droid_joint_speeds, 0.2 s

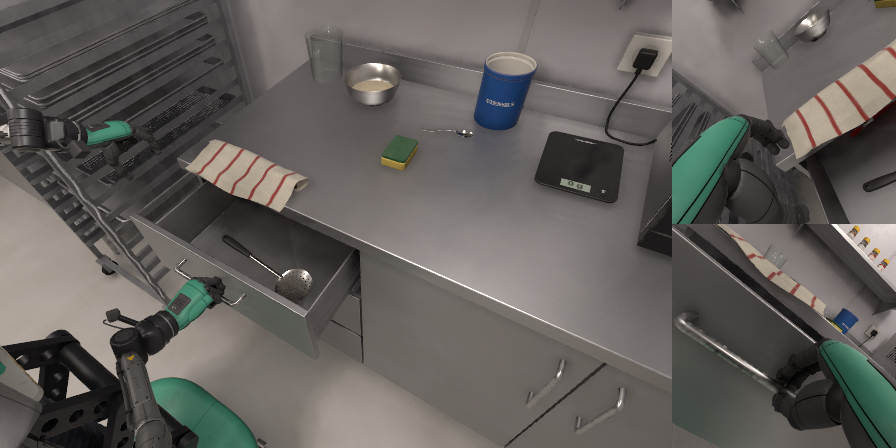R joints 10 39 -73 108 -57 -66 101, 369 -81 128, 55 1 -84, 84 2 55, 0, tips 16 45 123, 24 59 124, 6 58 124, -10 43 56, -22 41 51. L joints 45 56 -54 130 24 -78 64, 473 159 359, 21 0 -98, -98 0 -21, 67, tips 15 -6 124, 23 -88 126, 6 -88 125, -10 -40 66, -21 -39 60. Torso joints 332. Base. Camera 166 -614 885, 52 40 -75, 54 -84 -7

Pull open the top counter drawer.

[-0.21, 0.09, -0.07, 0.20, -0.13, -0.15, -0.01, 1.00, 0.000, 0.000, 0.000, 0.000, 0.000, 0.000, 0.000, 0.000, 0.000, 0.000, 0.000, 0.000, 0.000, 0.000, 0.000, 0.00, 0.00, 0.00, -0.01, 0.00, 0.00, 0.00, 0.30, 0.000, 0.000, 0.000, 0.000, 0.000, 0.000, 0.000, 0.000, 0.000, 0.000, 0.000, 0.000, 0.000, 0.000, 0.000, 0.000, 0.000, 0.000, 0.00]
